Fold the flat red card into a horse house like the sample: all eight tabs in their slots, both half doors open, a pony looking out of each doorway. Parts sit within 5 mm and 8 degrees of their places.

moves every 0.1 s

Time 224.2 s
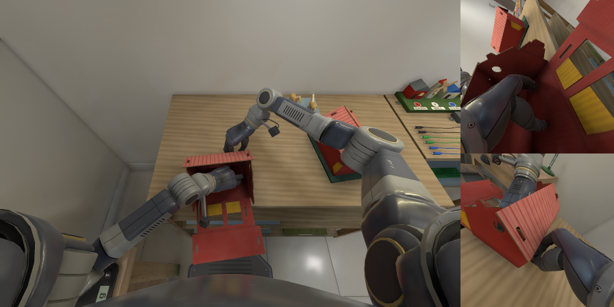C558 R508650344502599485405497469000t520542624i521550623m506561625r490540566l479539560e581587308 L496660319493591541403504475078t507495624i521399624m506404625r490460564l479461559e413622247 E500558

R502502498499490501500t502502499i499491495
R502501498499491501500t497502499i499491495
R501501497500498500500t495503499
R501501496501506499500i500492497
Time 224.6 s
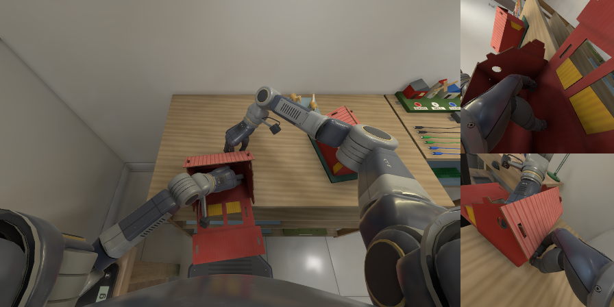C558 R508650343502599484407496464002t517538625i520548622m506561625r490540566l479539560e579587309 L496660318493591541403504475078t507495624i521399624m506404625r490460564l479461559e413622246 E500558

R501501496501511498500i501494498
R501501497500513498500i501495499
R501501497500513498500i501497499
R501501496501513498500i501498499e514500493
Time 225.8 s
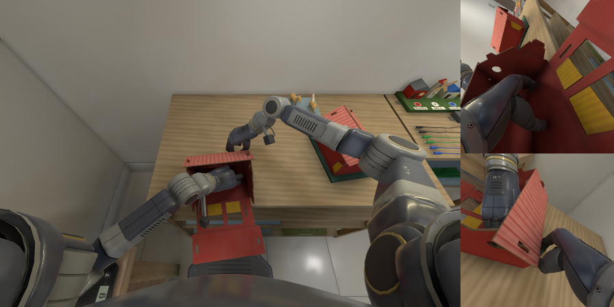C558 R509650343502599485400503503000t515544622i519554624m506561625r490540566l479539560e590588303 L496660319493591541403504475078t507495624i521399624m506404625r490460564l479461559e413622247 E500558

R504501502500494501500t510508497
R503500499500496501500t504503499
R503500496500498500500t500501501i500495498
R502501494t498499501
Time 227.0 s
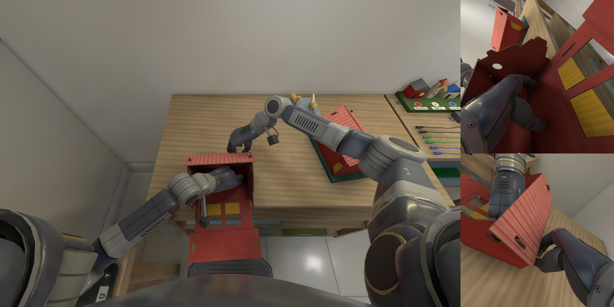C558 R510650342502599485400501498000t514540625i524547622m506561625r490540566l479539560e591588302 L496660318493591541403504475079t507494624i522397624m506404625r490460564l479461559e413622246 E500558

R502500499499499500500i497492496
R501500505500497500500i498494497
R499500513500495501500i501501500
R498499517500491501500i500503501
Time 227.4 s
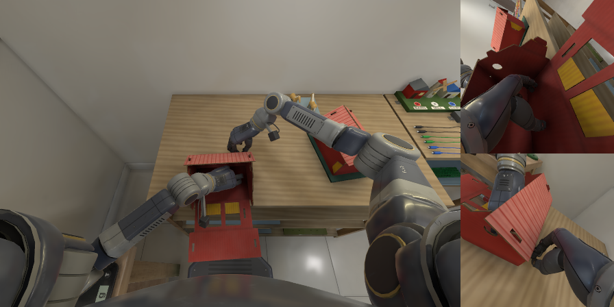C558 R511650346502599485400501492000t513539624i520547622m506561625r490540566l479539560e588588304 L496660319493591541403504475079t506494624i522397624m506404625r490460564l479461559e412622247 E500558

R498498517499488501500t503505499i500503501
R499497515499486502500
R500496512500485502500
R500495510500484502500
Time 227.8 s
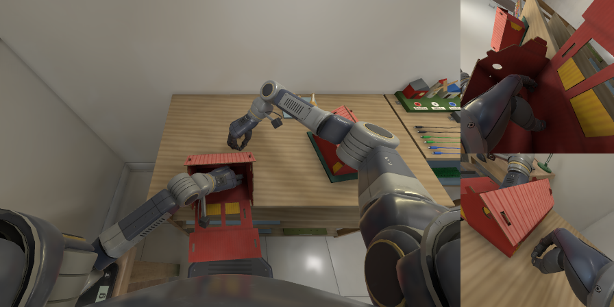C558 R511648352502599485405498470000t513540624i520550623m506561625r490540566l479539560e578586310 L496660319493591541403504475079t506494624i522397624m506404625r490460564l479461559e413622247 E500558

R500495510500484503500e475488514
R500496511500484502500
R500496510500485502500
R500497506500490501500
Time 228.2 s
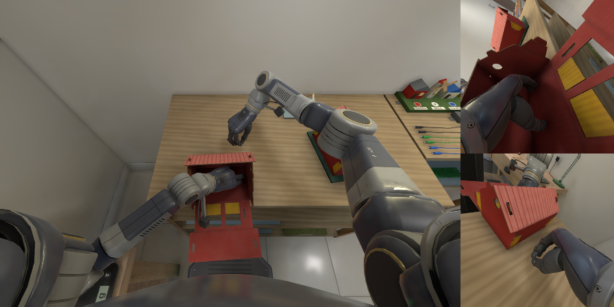C558 R511646356502599485414494449000t513540624i520550623m506561625r490540566l479539560e566581315 L496660319493591541403504475079t506494624i522397624m506404625r490460564l479461559e413622247 E500558

R500499502
hold
hold
L493503492498501504500
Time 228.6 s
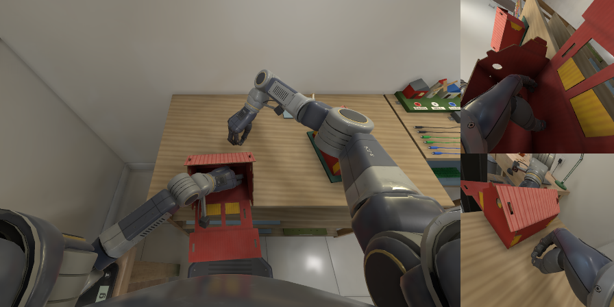C558 R511646356502599485415494448000t513540624i520550623m506561625r490540566l479539560e564581316 L495660318493591541403504475080t507495624i522396624m506404625r490460564l479461559e413622247 E500558

L494492484498502505500
L498490486499502503500
Lt501502500i501502500m500499500r500500502l500500501
hold
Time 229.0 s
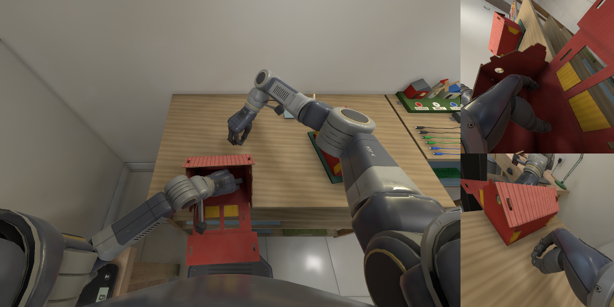C558 R511646355503599485415494448000t513540624i520550623m506561625r490540566l479539560e565581314 L495657313491591540403500478083t515502625i524405626m506404625r490460565l479461559e410620246 E500558

hold
hold
hold
L501500499
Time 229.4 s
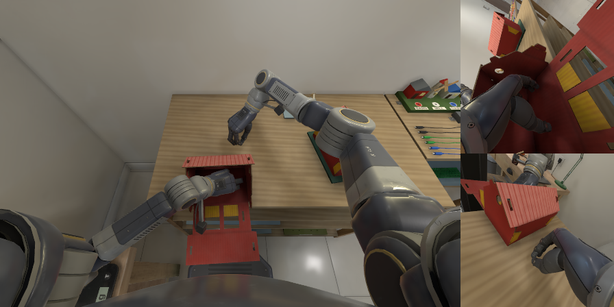C558 R511646355503599485415494448000t513540624i520550623m506561625r490540566l479539560e565581314 L495657313491591540403500478084t515503625i524404625m506404625r490460566l479461560e411620246 E500558

L501499498
hold
L501500498
hold
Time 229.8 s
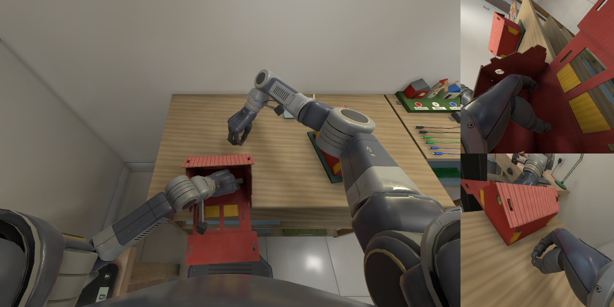C558 R511646355503599485415494448000t513540624i520550623m506561625r490540566l479539560e565581314 L495657313491591540403500477084t515503625i524404625m506404625r490460566l479461560e411620246 E500558

hold
R506478499t502487501i502516503m500505501 L501486489500502500500t500493500i500509500m500509500e498499498
R513457499500501501500t502479501i503524503m500513501 L502470479499504499500t500489500i500512500m500512500e496498498
R518453498501506502500t501477501i503522502m500516500 L499461477498504498500t500490500i500512500m500512500e495497500
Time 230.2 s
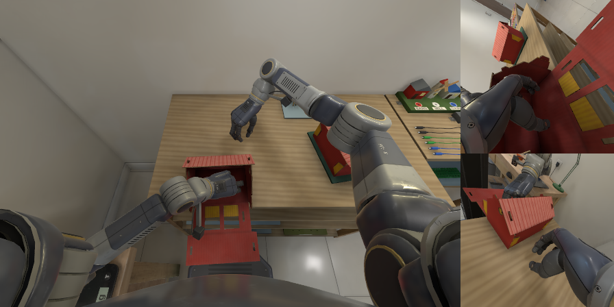C558 R515634355501599485414494449029t515525625i523568626m506570626r490540566l479539560e571577314 L496648307493592539402501481066t515494625i524414625m506413625r490460566l479461560e410620245 E500558

R519460495501511502500i502514500 L494457480496504497500t500490500i500505500m500510500e498499501
R519470494502515503500 L491453482495503496500t500492500i500505500m500505500e503502501
R517479494502517503500 L488452485494501496500t500498500i500504500m500504500e511506502
R515483494502518504500i500501500 L483453494494498495500t500497500e518510502
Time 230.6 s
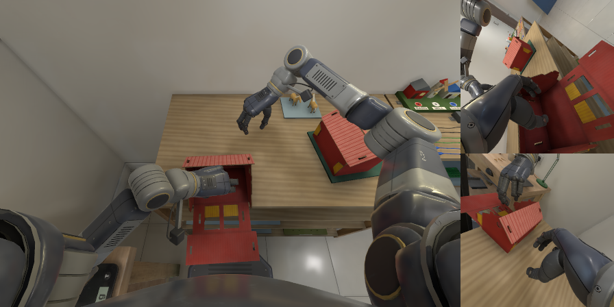C558 R522622353494599489405491471048t515515625i524578625m506578625r490540566l479539560e589575308 L491627300500595532401506484051t515487625i524421625m506421625r490460566l479461560e410620246 E500558

R514484494502517504500 L479457502495494493500t500491499i499505500m500506499r500500499l500500499e515507507
R515485493502517503500 L475464513496490492500t500498500i500502500m500501500r500500499l500501500e506503510
R515484493503517503500 L471470524497486492500t500501500i500499500m500499500r500501500
R515484494503517504500 L469474530498484491500i500498500r500500501
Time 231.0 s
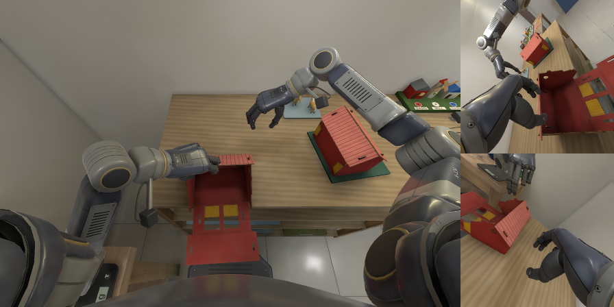C558 R529615351487599496401487496048t515515625i524578626m506578625r490540566l479539560e603577297 L480612308507596528407516467047t515484625i524422625m506423625r490460566l478462560e413622249 E500558

R515484494503518504500 L469476531499483491500l501499500
R515484493502518503500e522501473 L470476531499483492500
R515484493502517503500e521498473 L470476531499483492500
R515484493503517503500e519499472 L470477531500483492500
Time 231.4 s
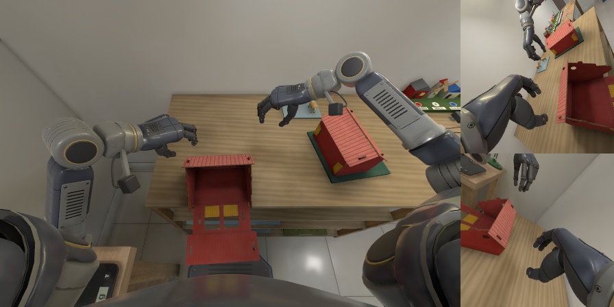C558 R535608349482598504404481523048t515515625i524578626m506578625r490540566l479539560e613577285 L466601322512595528422527444048t515485625i524422625m506422625r490460566l479461559e407618254 E500558

R514484493503517503500e516500473 L470477530500483492500
R514484493503517504500e514499473 L470476530499484492500
R515484493503518504500 L470476530499484492500
R515484493502518503500 L470477530500483492500
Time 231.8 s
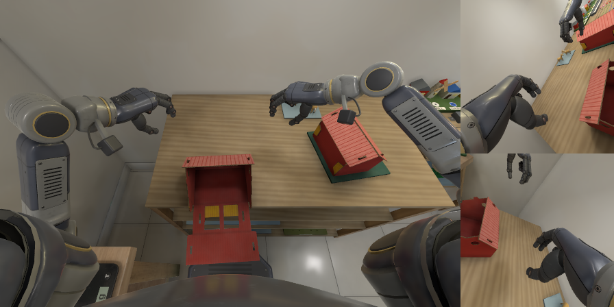C558 R542601347479597514415475547048t515515625i524578626m506578625r490540566l479539560e620577272 L453591336517594531442535426048t515485625i524422625m506422625r490460566l479461559e401612260 E500558

R514484493502517503500 L472478529500484492500
R514484493503517503500 L482486518500490495500
R514484494503517504500e509492475 L494495505
R515484493503517504500e508491475
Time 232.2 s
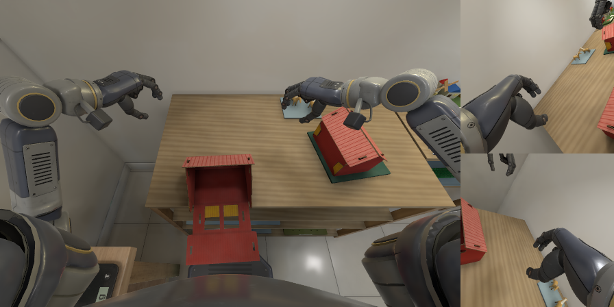C558 R548593345478595524432468566048t515515625i524578626m506578625r490540566l479539560e625575260 L447586343519593532454538420048t515485625i524422625m506422625r490460566l479461559e399608264 E500558

R515484493503518503500
R514483493502518503500
R513485493502517503500
R508490496502511502500
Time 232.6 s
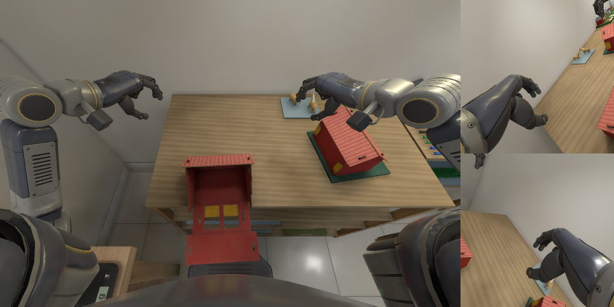C558 R554587343482593532453463580048t515515625i524578626m506578625r490540566l479539560e627571250 L447586343519593533453538420048t515485625i524422625m506422625r490460566l479461559e399608264 E500558

hold
hold
hold
hold
hold
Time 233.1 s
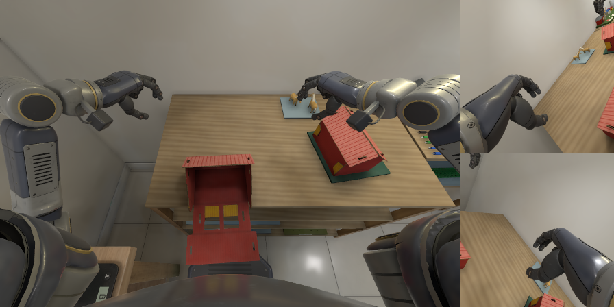C558 R555586343482593533454462580048t515515625i524578626m506578625r490540566l479539560e627571250 L447586343519593533453538420048t515485625i524422625m506422625r490460566l479461559e399608264 E500558

hold
hold
R500499497 L499499498
hold
hold
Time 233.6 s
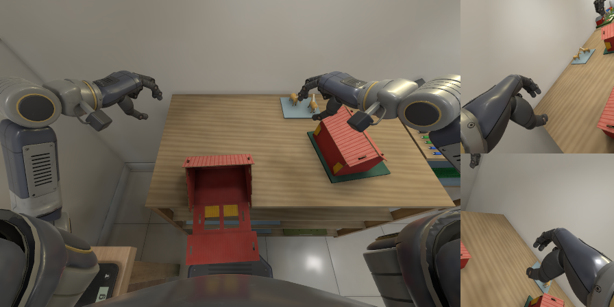C558 R555586342482593533454463580048t515515625i524578626m506578625r490540566l479539560e627571249 L447586343519593533453538420048t515485625i524422625m506422625r490460566l479461559e398608264 E500558

L500499499
hold
hold
B500495496
B501483486
